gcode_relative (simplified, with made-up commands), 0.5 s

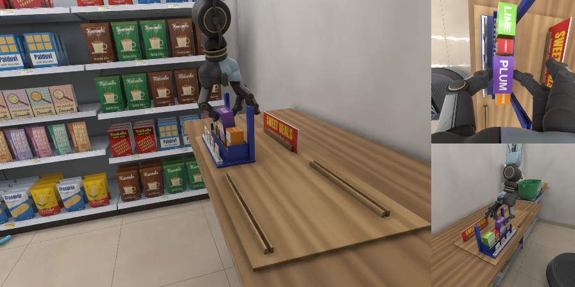R 682 218 945, 23 25 -94, 94 -29 15, 35, tips 0 -31 176, 30 94 176, 0 28 178, -30 95 176. Camera 302 -426 1126, 44 83 -36, 87 -49 -7

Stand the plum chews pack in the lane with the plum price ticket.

G91 G1 X6.4 Y-2.2 Z-17.2 A1.4 B4.3 C0.0 S20.0
